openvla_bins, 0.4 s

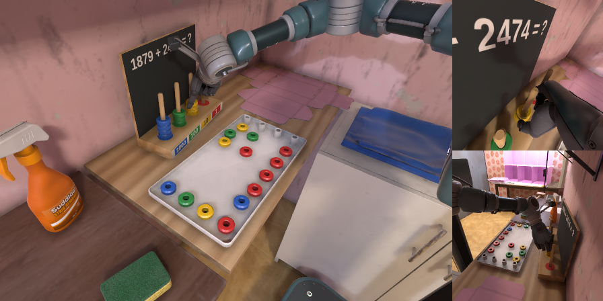R -101 -155 750, -43 65 63, 15 -64 75, 26, tips 15 18 124, 15 76 125, 6 43 71, -10 41 61, -22 40 56. Camera 457, 6 -76 -65

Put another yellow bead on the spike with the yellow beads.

149 126 113 128 126 127 71 128 128 128 128 128 128 128 127 129 128 128 131 128 128 129
